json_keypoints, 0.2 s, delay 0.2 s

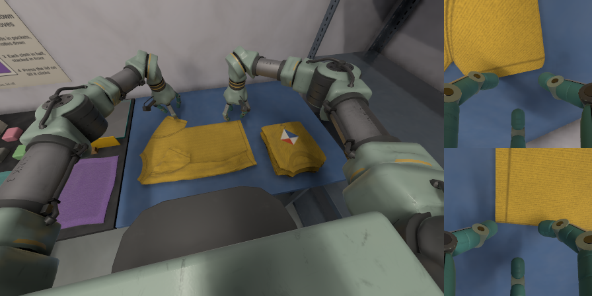R 623 -176 44, 6 0 -100, 41 91 3, 54, tips 0 -35 147, 30 17 147, -30 17 147. L 699 91 44, 18 -12 -98, 29 96 -6, 53, tips 0 35 147, 29 -17 147, -29 -17 147. Base. Head -12 54. Camera 99 -15 551, 56 -12 -82, -20 -98 0
{"right": {"points": [615.8, -176.6, 164.0, 607.9, -210.2, 43.3, 638.4, -142.7, 45.3], "thumb": [0.0, -35.3, 146.7], "index": [30.2, 17.4, 146.6], "middle": [-30.4, 17.3, 146.6]}, "left": {"points": [677.6, 105.0, 161.4, 709.0, 125.7, 41.8, 688.3, 56.3, 46.4], "thumb": [0.0, 35.1, 146.6], "index": [29.3, -17.0, 146.8], "middle": [-29.4, -16.9, 146.8]}, "base": [0.0, 0.0, 0.000], "head": [-0.202, 0.950]}

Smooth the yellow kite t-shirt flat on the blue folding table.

{"right": {"points": [617.2, -175.5, 155.7, 606.5, -205.8, 34.8, 640.9, -143.8, 37.0], "thumb": [0.0, -34.4, 146.7], "index": [28.9, 16.9, 146.7], "middle": [-29.0, 16.3, 146.6]}, "left": {"points": [675.4, 105.9, 153.5, 701.7, 127.1, 32.7, 694.0, 54.6, 40.5], "thumb": [0.0, 34.7, 146.4], "index": [29.5, -17.2, 147.0], "middle": [-29.9, -17.1, 147.0]}, "base": [0.1, 0.0, 0.000], "head": [-0.204, 0.950]}
